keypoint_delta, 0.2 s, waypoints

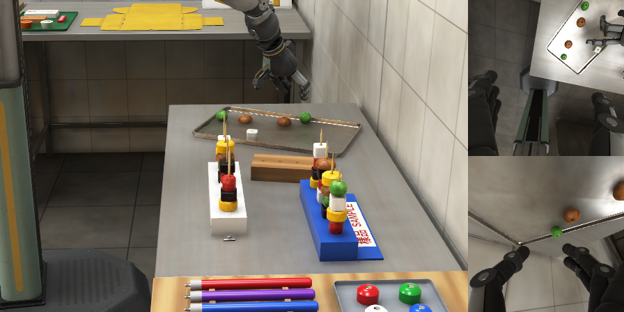R 157 597 1948, 36 84 40, -73 -1 68, 46, tips 0 -33 145, 23 103 128, 0 31 147, -23 33 147. L -41 313 2144, 0 100 0, 19 0 -98, 126, tips 0 76 145, 23 -74 147, 0 -74 147, -23 -74 147. Base. Camera 717, 0 37 93, 100 0 0

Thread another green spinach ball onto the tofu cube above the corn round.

R535537573504499498497499503t500500499i500499501m500500500r500500500 L499500500501499501501500500 B500500500
